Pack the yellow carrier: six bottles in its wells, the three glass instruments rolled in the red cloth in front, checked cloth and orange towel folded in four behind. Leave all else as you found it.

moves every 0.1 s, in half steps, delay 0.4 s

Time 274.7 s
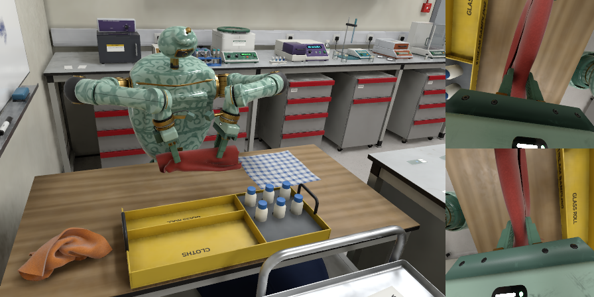C526 R470634494524597509534500406025e387581512 L502633505476597491465500594026e560582568

B502499500
B503498500
B504497500
B505496500
B507495500
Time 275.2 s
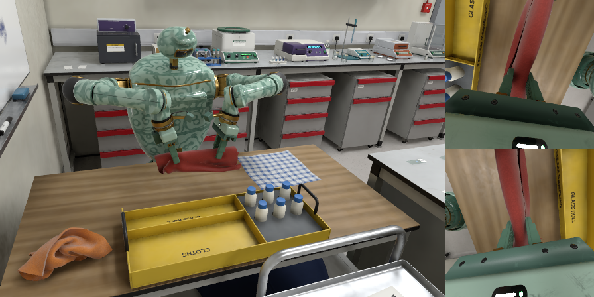C526 R469634492524597509535500406025e386581511 L502633503476597491465500594026e559583566

B507494500
B508494500
B508493500
B508493500
B508493501
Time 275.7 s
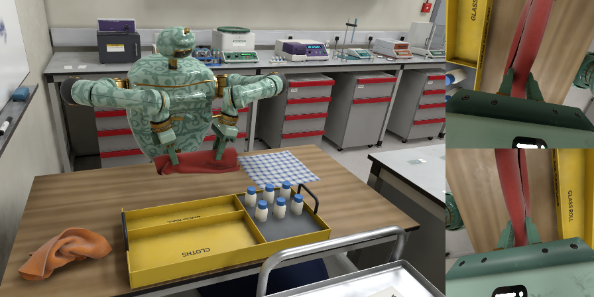C526 R468634490524597509534500406025e386581508 L501633501476597491465500594026e558583563

B508494500
B507494500
B507495500
B506495500
B505496500
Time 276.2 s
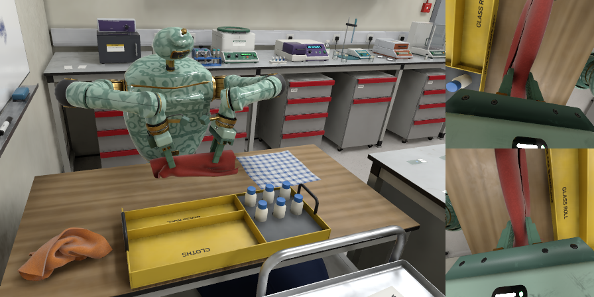C526 R466634484524597509535500406025e384581503 L499633496476597491465500594026e556583558

B504497500
B503498500
hold
hold
B501499500
